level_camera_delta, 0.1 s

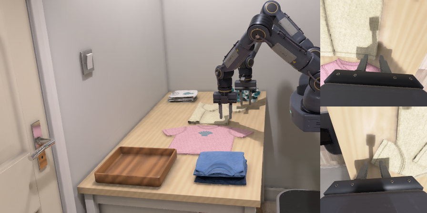R 419 597 1957, 0 100 0, -96 0 27, 34. L 276 596 1750, 0 100 0, 96 0 -27, 34. Base. Camera 634, -2 28 96, 100 8 0

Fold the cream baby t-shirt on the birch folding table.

R499504500 L499503500 B500500500
